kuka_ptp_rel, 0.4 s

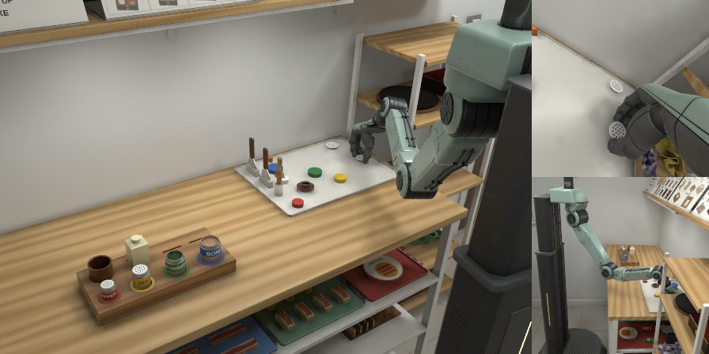R joints 22 33 76 13 -73 -20, 747 -207 23, 0 0 -100, 100 -4 0, 35, tips 20 25 149, 31 79 150, 8 80 150, -13 49 78. Torso joints 638. Base. Camera -670 796 928, 79 -35 -51, -40 -92 2

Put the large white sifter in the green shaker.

PTP_REL {A1 -1.18, A2 -2.48, A3 9.28, A4 0.58, A5 -7.01, A6 0.03}
GRIP(20.6)
SET_ring({ring_x 0.0, ring_y 0.0, ring_z -2.1})
